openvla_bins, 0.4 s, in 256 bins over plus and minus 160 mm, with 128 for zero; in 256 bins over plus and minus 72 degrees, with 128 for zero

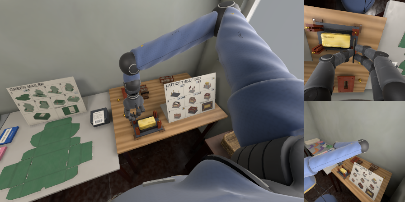R -109 95 719, -7 68 73, -93 23 -29, 0, tips 0 -12 175, 15 10 178, -15 9 178. Base. Head -19 48. Camera 1586, 0 -67 -75

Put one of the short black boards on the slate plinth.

127 137 132 128 130 130 1 128 128 128 128 128 128 128 128 128 128 128 128 128 128
